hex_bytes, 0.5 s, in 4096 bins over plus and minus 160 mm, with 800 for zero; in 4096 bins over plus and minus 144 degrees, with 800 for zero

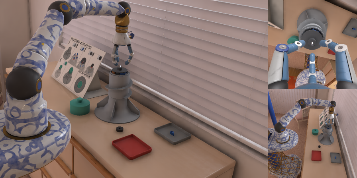R -36 456 1413, 0 100 0, 43 0 -90, 45, tips 0 -31 146, 26 16 146, -26 15 147. Base. Camera 741, 3 39 92, 100 -7 0

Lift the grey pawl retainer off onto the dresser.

8047F8823800800800B3E80081A8007E07F98048267F47FF800800800
